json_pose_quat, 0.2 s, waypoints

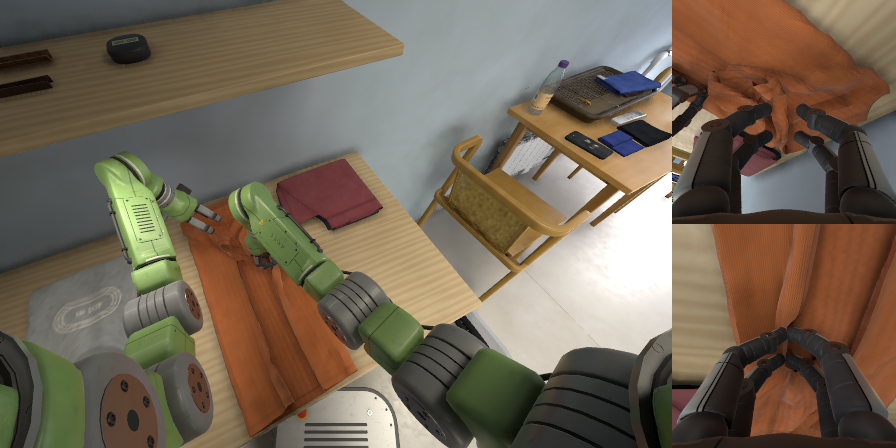R 498 188 32, 3 4 -100, -53 85 1, 0, tips 18 -2 146, 18 8 147, -18 9 148, -18 -7 148. L 574 363 100, 20 -28 -94, 49 86 -15, 26, tips 18 21 146, 18 -21 146, -18 -21 147, -18 21 147. Base. Head 0 54. Camera 107 3 748, 58 0 -81, 0 -100 0
{"right": {"position": [0.498, 0.188, 0.032], "rotation": [0.019, -0.273, 0.962, 0.013], "gripper": 0.000, "thumb": [0.018, -0.002, 0.146], "index": [0.018, 0.008, 0.147], "middle": [-0.018, 0.009, 0.148], "ring": [-0.018, -0.007, 0.148]}, "left": {"position": [0.574, 0.363, 0.100], "rotation": [0.135, 0.239, 0.955, -0.112], "gripper": 0.026, "thumb": [0.018, 0.021, 0.146], "index": [0.018, -0.021, 0.146], "middle": [-0.018, -0.021, 0.147], "ring": [-0.018, 0.021, 0.147]}, "base": [0.000, 0.000, 0.000], "head": [-0.001, 0.950]}

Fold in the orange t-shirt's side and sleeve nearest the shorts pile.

{"right": {"position": [0.498, 0.189, 0.032], "thumb": [0.018, 0.031, 0.121], "index": [0.018, -0.041, 0.106], "middle": [-0.018, -0.041, 0.106], "ring": [-0.018, 0.045, 0.103]}, "left": {"rotation": [0.137, 0.238, 0.955, -0.110], "thumb": [0.018, 0.020, 0.146]}}
